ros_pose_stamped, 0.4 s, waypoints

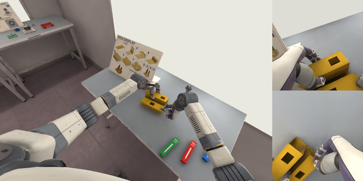R 578 -18 895, 21 79 -58, -7 -58 -81, 0, tips 14 41 122, 18 52 125, 7 45 63, -10 43 56, -22 42 51. L 665 46 912, -8 -30 -95, -96 29 -1, 40, tips 15 -19 124, 23 -74 126, 5 -74 125, -10 -43 56, -22 -42 51. Camera 124 22 1557, 63 19 -75, 29 -96 0
right_pose: {position: {x: 0.5779, y: -0.0183, z: 0.8953}, orientation: {x: -0.884, y: 0.080, z: -0.077, w: 0.454}}
right_gripper: {position: 0.0000}
right_thumb: {thumb_x: 0.0140, thumb_y: 0.0409, thumb_z: 0.1223}
right_index: {index_x: 0.0182, index_y: 0.0523, index_z: 0.1249}
right_middle: {middle_x: 0.0067, middle_y: 0.0450, middle_z: 0.0630}
right_ring: {ring_x: -0.0105, ring_y: 0.0429, ring_z: 0.0561}
right_little: {little_x: -0.0220, little_y: 0.0419, little_z: 0.0510}
left_pose: {position: {x: 0.6646, y: 0.0456, z: 0.9118}, orientation: {x: 0.589, y: -0.792, z: 0.100, w: 0.123}}
left_gripper: {position: 0.0405}
left_thumb: {thumb_x: 0.0147, thumb_y: -0.0188, thumb_z: 0.1244}
left_index: {index_x: 0.0233, index_y: -0.0744, index_z: 0.1256}
left_middle: {middle_x: 0.0052, middle_y: -0.0741, middle_z: 0.1253}
left_ring: {ring_x: -0.0100, ring_y: -0.0434, ring_z: 0.0557}
left_little: {little_x: -0.0220, little_y: -0.0421, little_z: 0.0505}

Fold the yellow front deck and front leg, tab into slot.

right_pose: {position: {x: 0.5780, y: -0.0169, z: 0.8929}, orientation: {x: -0.884, y: 0.081, z: -0.080, w: 0.453}}
right_thumb: {thumb_x: 0.0226, thumb_y: 0.0542, thumb_z: 0.1172}
right_index: {index_x: 0.0198, index_y: 0.0349, index_z: 0.1165}
right_middle: {middle_x: 0.0067, middle_y: 0.0450, middle_z: 0.0629}
right_ring: {ring_x: -0.0107, ring_y: 0.0432, ring_z: 0.0560}
right_little: {little_x: -0.0214, little_y: 0.0415, little_z: 0.0510}
left_pose: {position: {x: 0.6619, y: 0.0434, z: 0.9097}, orientation: {x: 0.587, y: -0.794, z: 0.096, w: 0.128}}
left_gripper: {position: 0.0258}
left_thumb: {thumb_x: 0.0160, thumb_y: -0.0378, thumb_z: 0.1204}
left_index: {index_x: 0.0225, index_y: -0.0627, index_z: 0.1232}
left_middle: {middle_x: 0.0052, middle_y: -0.0619, middle_z: 0.1217}
left_ring: {ring_x: -0.0101, ring_y: -0.0436, ring_z: 0.0556}
left_little: {little_x: -0.0217, little_y: -0.0421, little_z: 0.0505}
